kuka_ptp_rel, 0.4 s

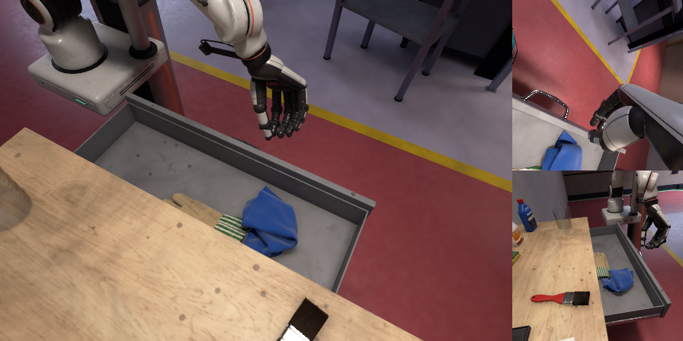R joints -90 30 88 3 46 -109, 60 687 925, 46 31 -83, -88 24 -40, 7, tips 22 51 177, 30 79 178, 6 79 178, -18 83 172, -40 80 155. Torso joints 486. Camera 547 896 1543, -49 -25 -84, -48 88 1

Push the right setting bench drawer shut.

PTP_REL {A1 -7.84, A2 3.77, A3 -0.12, A4 -16.09, A5 9.33, A6 11.61}
GRIP(0.5)
SET_thumb({thumb_x 0.1, thumb_y 6.2, thumb_z 0.1})
SET_index({index_x 0.0, index_y -3.1, index_z 0.1})
SET_middle({middle_x 0.0, middle_y -3.2, middle_z 0.1})
SET_ring({ring_x 0.0, ring_y -5.1, ring_z 0.0})
SET_little({little_x 0.0, little_y -1.1, little_z 0.0})
